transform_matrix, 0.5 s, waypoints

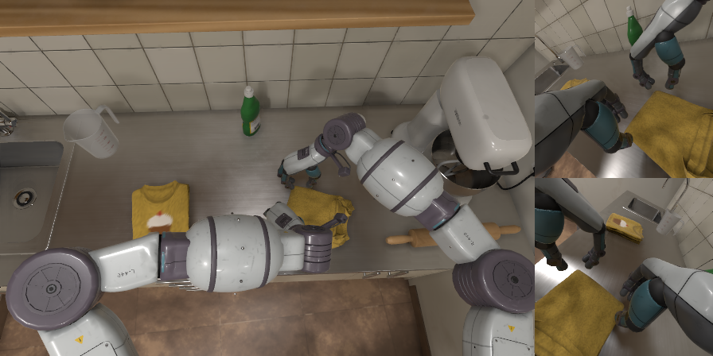R 814 119 81, -13 -14 -98, -7 99 -13, 34, tips 21 30 153, 30 86 154, 6 85 154. L 671 142 89, 6 -14 -99, -60 -79 8, 34, tips 21 -31 153, 30 -85 154, 6 -85 154. Camera 440 171 941, 40 6 -91, 14 -99 0
right matrix: -0.990 -0.066 -0.127 0.814 -0.047 0.989 -0.141 0.119 0.135 -0.134 -0.982 0.081; gripper: 0.034; thumb: 0.021 0.030 0.153; index: 0.030 0.086 0.154; middle: 0.006 0.085 0.154
left matrix: 0.795 -0.604 0.062 0.671 -0.591 -0.794 -0.144 0.142 0.136 0.078 -0.988 0.089; gripper: 0.034; thumb: 0.021 -0.031 0.153; index: 0.030 -0.085 0.154; middle: 0.006 -0.085 0.154

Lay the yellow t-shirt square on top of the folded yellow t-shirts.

right matrix: -0.962 -0.093 -0.258 0.804 -0.059 0.989 -0.134 0.133 0.268 -0.113 -0.957 0.053; gripper: 0.035
left matrix: 0.924 -0.311 0.224 0.683 -0.276 -0.945 -0.173 0.153 0.266 0.098 -0.959 0.053; middle: 0.006 -0.086 0.154
